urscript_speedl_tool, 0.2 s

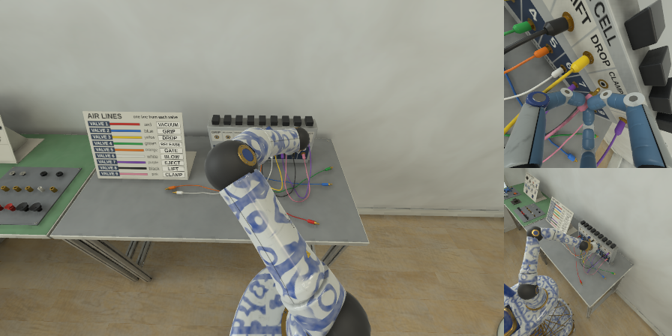R 143 587 666, 1 70 71, 88 -35 33, 8, tips 0 -13 133, 7 4 129, -13 8 133. Base. Head 0 48. Camera 1594, 0 74 67, 100 0 0

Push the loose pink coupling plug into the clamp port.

speedl(in_tool([0.033, 0.018, 0.035, 0.03, -0.01, -0.02]), a=5)
rq_move(255)
set_thumb([0.000, 0.000, 0.000])
set_index([0.000, 0.000, 0.000])
set_middle([0.000, 0.000, 0.000])
set_base([0.000, 0.000, 0.00])
set_head([0.00, 0.00])
